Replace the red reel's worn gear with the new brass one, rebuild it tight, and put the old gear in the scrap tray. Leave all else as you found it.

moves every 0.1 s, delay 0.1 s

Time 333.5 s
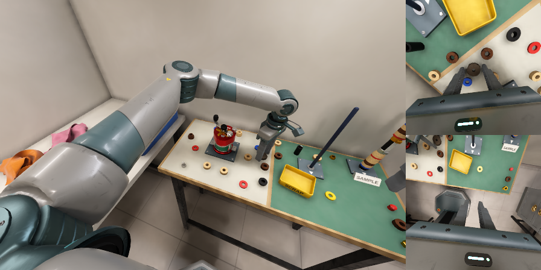C543 R597571285500600500593500463029e654518225 L565635360500600500423500437054e482548358

L499499500500500500460
L499499499500500499490
L499498499500500499490
L499493499501500500490
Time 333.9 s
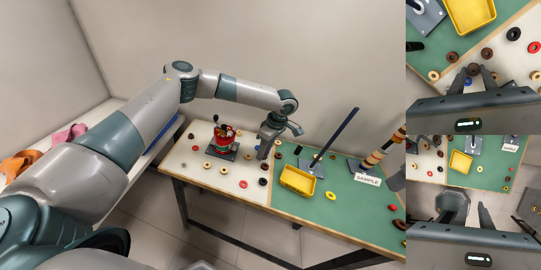C543 R597571285500600500593500463029e654518225 L565635360500600500423500437043e482548358

L498487500
L499482500
L499481499
L499486499
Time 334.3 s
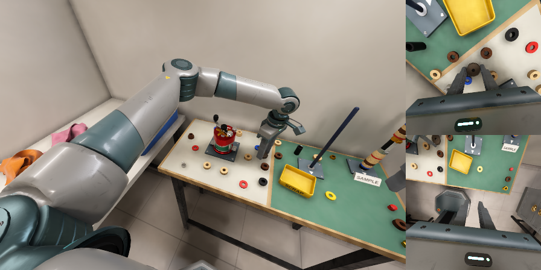C543 R597571285500600500593500463029e654518225 L565632360500600501423500437043e482547358

hold
hold
L499498500
hold
hold
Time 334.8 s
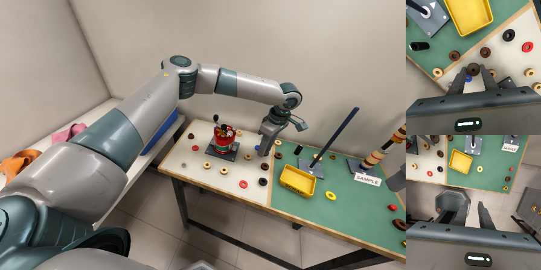C543 R597571285500600500593500463029e654518225 L565628360499600501423500437043e482545358

hold
L500488498500509499500
L502478495499520499500
L512470482500537500500
L522472468500550500500e524489490
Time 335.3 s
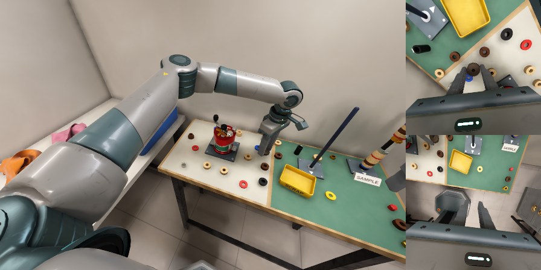C543 R597571285500600500593500463029e654518225 L566626359500600500418500443043e481544358

L534482454500556500500e536495485
L539494447500556500500e545501481
L541503443500553500500e546508479
L540507445500550500500e548510476
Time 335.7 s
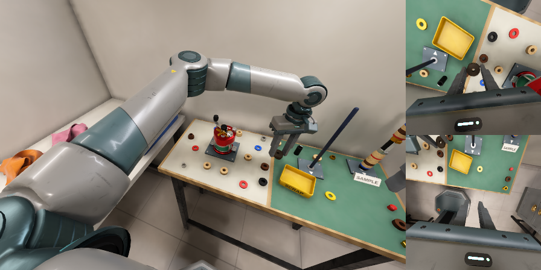C543 R597571285500600500593500463029e654518225 L575619347500600500400500499043e491541354

L534506453500542500500
L526504463500532499500
L514501478500519499500
hold
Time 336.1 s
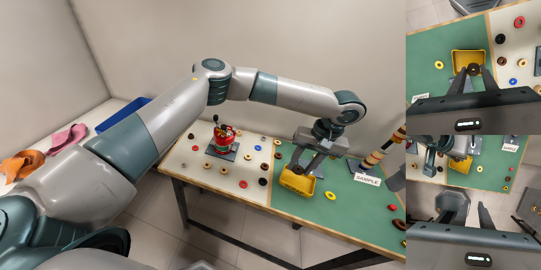C543 R597571286500600500593500463029e654518225 L587622331499600501413499549043e505544347

L500499497
hold
hold
hold
